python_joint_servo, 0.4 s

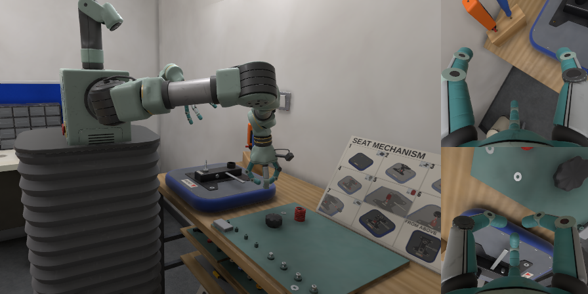R joints 105 41 -123 103 -110 71 39, 526 -240 99, 14 2 -99, -99 -2 -14, 29, tips 0 -23 132, 19 11 133, -19 11 132. L joints 62 61 -38 113 -132 103 -109, 535 305 266, 50 -31 -81, -50 -86 1, 142, tips 0 82 147, 71 -41 147, -71 -41 147. Torso joints 414. Base. Camera -96 -1061 479, 46 85 -24, 88 -47 3
right.servo_j([1.836, 0.723, -2.154, 1.796, -1.921, 1.231, 0.681])
right.gripper.move(0.029)
right.move_thumb(0.000, -0.023, 0.132)
right.move_index(0.019, 0.011, 0.133)
right.move_middle(-0.019, 0.011, 0.132)
left.servo_j([1.088, 1.065, -0.657, 1.974, -2.311, 1.792, -1.895])
left.gripper.move(0.142)
left.move_thumb(0.000, 0.082, 0.147)
left.move_index(0.071, -0.041, 0.147)
left.move_middle(-0.071, -0.041, 0.147)
torso.move(0.414)
base.move(0.000, 0.000, 0.000)

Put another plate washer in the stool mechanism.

right.servo_j([1.715, 0.676, -2.160, 1.392, -1.716, 1.291, 0.296])
right.move_middle(-0.020, 0.011, 0.132)
left.servo_j([1.088, 1.066, -0.657, 1.976, -2.310, 1.792, -1.894])
